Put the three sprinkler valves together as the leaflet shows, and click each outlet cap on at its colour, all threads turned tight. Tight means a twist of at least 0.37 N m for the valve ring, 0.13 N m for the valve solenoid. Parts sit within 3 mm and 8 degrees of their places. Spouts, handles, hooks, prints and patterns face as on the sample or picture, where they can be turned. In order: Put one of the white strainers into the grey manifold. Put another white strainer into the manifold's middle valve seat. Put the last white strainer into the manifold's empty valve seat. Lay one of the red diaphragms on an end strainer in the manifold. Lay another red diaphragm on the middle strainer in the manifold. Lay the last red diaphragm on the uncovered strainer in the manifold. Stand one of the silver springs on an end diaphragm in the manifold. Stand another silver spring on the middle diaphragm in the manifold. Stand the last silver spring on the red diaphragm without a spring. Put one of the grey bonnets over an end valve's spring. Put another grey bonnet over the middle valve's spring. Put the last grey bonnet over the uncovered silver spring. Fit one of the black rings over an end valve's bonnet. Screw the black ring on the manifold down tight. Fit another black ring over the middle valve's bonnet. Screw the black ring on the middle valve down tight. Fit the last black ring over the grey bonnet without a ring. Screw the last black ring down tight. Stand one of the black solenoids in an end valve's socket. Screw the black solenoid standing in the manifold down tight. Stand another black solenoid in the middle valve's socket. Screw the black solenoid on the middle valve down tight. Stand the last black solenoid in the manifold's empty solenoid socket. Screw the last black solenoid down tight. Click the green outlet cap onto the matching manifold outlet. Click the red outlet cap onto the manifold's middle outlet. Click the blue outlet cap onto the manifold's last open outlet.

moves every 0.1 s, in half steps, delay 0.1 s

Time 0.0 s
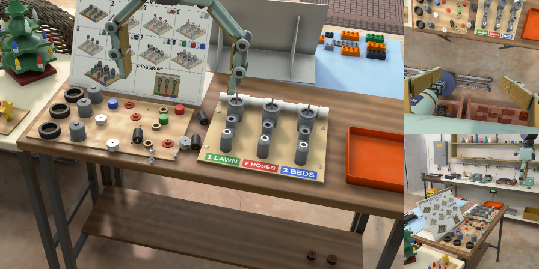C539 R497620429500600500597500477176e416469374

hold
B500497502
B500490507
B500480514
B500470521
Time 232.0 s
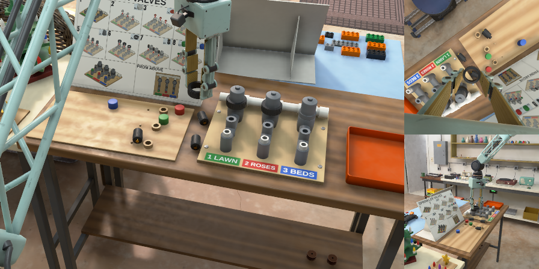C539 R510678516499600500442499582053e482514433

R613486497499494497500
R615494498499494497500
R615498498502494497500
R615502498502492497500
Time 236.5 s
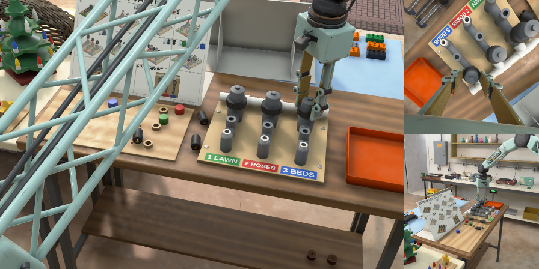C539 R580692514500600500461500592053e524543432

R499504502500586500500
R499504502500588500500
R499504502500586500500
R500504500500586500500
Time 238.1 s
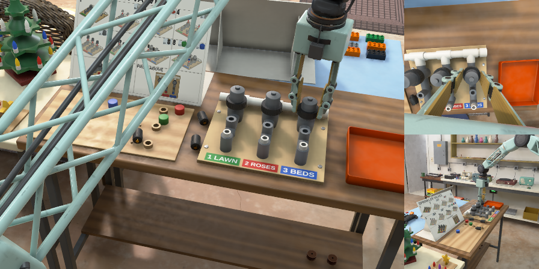C539 R579692513500600500587500451053e523543432

R501502503500584500500
R502502501501582498500
R502502501501582498500
R502502501500582500500
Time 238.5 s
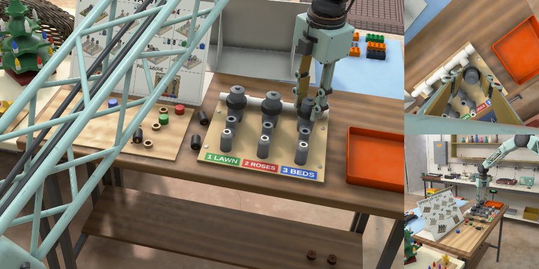C539 R579692513500600500544500410053e523543432

R502502501500584500500
R502502501500586500500
R502502501500586500500
R502502501500584500500
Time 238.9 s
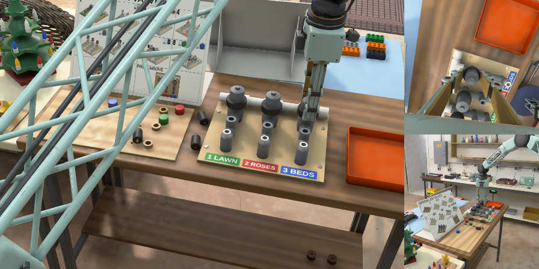C539 R579692514500600500484500401053e523543432

R500502500501584498500
R500502500501586498500
R500502500500586500500
R500502500500586500500
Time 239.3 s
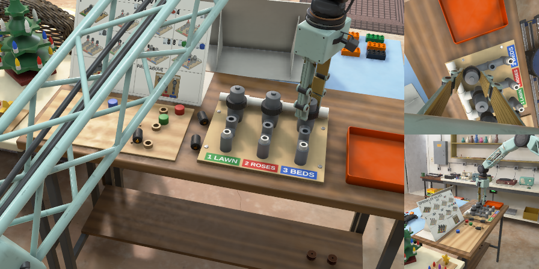C539 R579692514500600500430500429053e523543432

R500502500500586500500
R500502500500586500500
R500502500500586500500
R500502500501582498500
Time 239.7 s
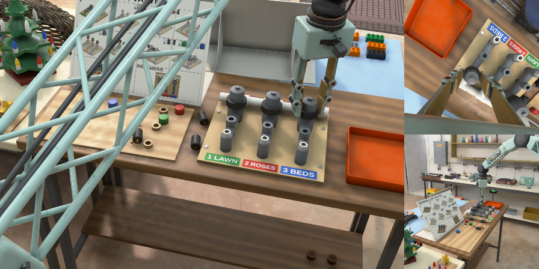C539 R579692514500600500401500484053e523543432

R500502500501568498500
R500502500500552500500
R500502500500528500500
hold
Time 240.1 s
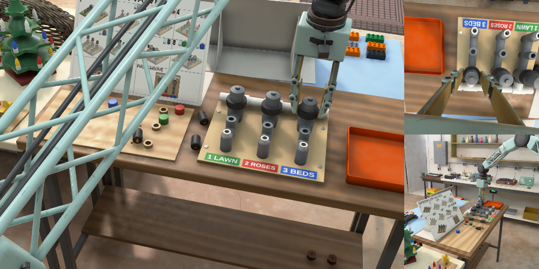C539 R579692514500600500406500534053e524543432

hold
R500500500500500500510
hold
hold
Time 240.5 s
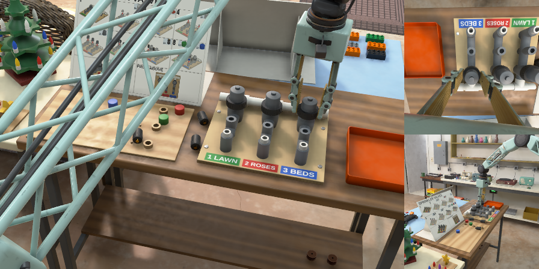C539 R579692514500600500408500538053e523543432

hold
R500500500500492500500
R500500500500468500500
R500500500500444500500
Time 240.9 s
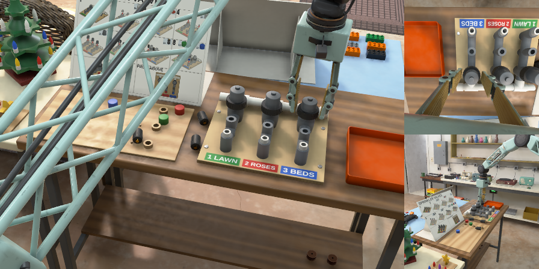C539 R579693514500600500406500534064e523543432

R500500500500428500500
R500500500500420500500
R500500500500418500500
R500500500500418500500
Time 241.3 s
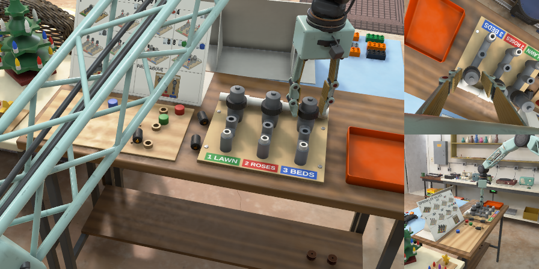C539 R579693514500600500402500481064e523543432

R502500501500418500500
R502500501500418500500
R500500500500418500500
R498500499500418500500
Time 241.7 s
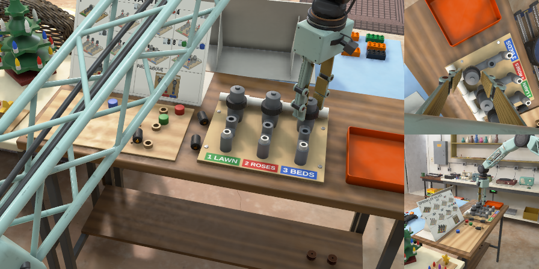C539 R580693514500600500430500429064e524543432

R500500500498418499500
R500500500498418499500
R500500500500418500500
R500500500500418500500
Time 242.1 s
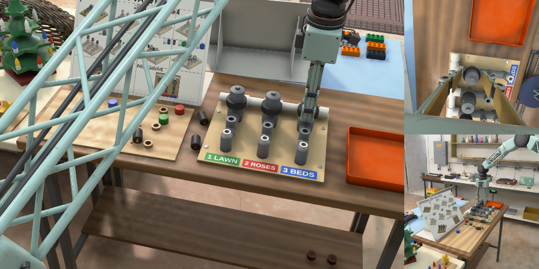C539 R579693514500600500483500402064e523543432

R500500500500418500500
R500500500500418500500
R500500500500418500500
R500500500500418500500
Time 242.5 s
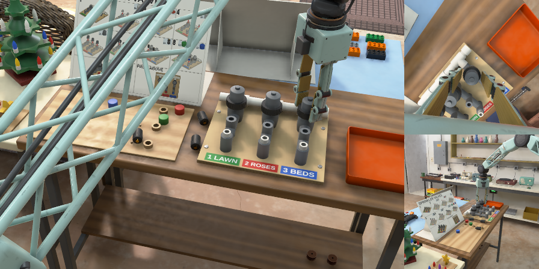C539 R579692514500600500542500409064e523543432

R500500500500418500500
R500500500500418500500
R500500500500418500500
R500502500500418500500
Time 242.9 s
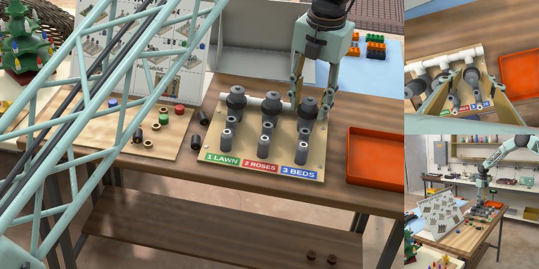C539 R579692514500600500586500449064e524543432

R500500500500418500500
R500500500500418500500
R500500500500418500500
R500500500500418500500
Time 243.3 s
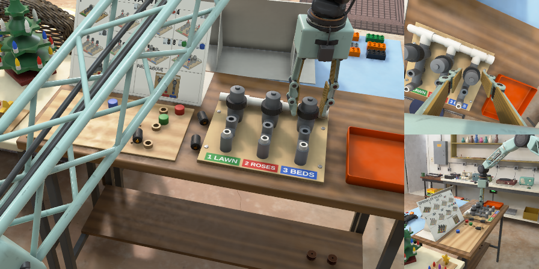C539 R579693514500600500600500507064e524543432

R500500500500420500500
R500500500500418500500
R500500500500418500500
R500500500500418500500
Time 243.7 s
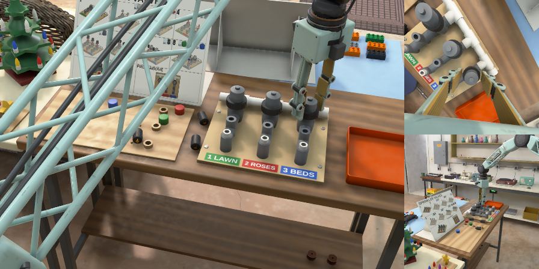C539 R579693514500600500578500562064e524543432

R500500500500418500500
R500500500500418500500
R500500500500418500500
R500500500500418500500
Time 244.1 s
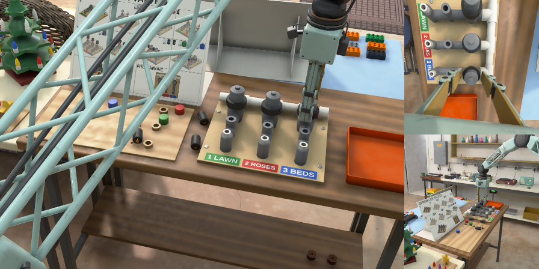C539 R579693514500600500530500596064e524543432

R500500500500418500500
R500500500500418500500
R500500500500418500500
R500500500500422500500
